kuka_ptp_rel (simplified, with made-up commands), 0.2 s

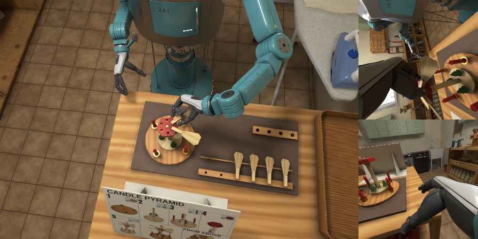R joints -28 0 -3 144 6 -49 52, 367 -168 86, 46 59 -66, 81 -58 4, 96, tips 15 -12 123, 21 106 124, 4 106 125. L joints 75 27 -59 75 112 -71 -119, 562 35 211, 46 -55 -70, 76 65 -1, 14, tips 15 -26 125, 15 -67 126, 6 -43 69. Torso joints 302. Base. Camera 852 85 1034, -33 -5 -94, -7 100 -3

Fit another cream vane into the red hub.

L: PTP_REL {A1 0.31, A2 0.30, A3 0.19, A4 0.51, A5 0.11, A6 -0.24, A7 0.55}
L: GRIP(13.4)
L: SET_thumb({thumb_x -0.2, thumb_y -1.1, thumb_z 0.0})
L: SET_middle({middle_x 0.0, middle_y 0.0, middle_z 1.0})
